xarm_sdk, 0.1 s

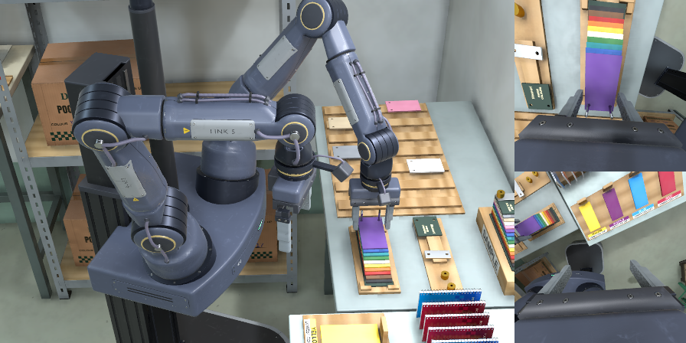R 358 -226 313, 0 0 -100, 0 -100 0, 110. L 439 114 47, 0 0 -100, -94 -34 0, 64. Base. Camera 651 -1148 1170, -29 74 -61, 94 34 -4
right.set_servo_cartesian([358.1, -226.4, 313.2, 180.0, 0.1, 0.0])
right.set_gripper_position(850)
left.set_servo_cartesian([438.9, 113.6, 47.2, 179.8, 0.0, -70.4])
left.set_gripper_position(492)
base.move(0.0, 0.0, 0.0)

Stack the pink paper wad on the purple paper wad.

left.set_servo_cartesian([439.4, 114.5, 65.5, 179.8, -0.1, -70.4])
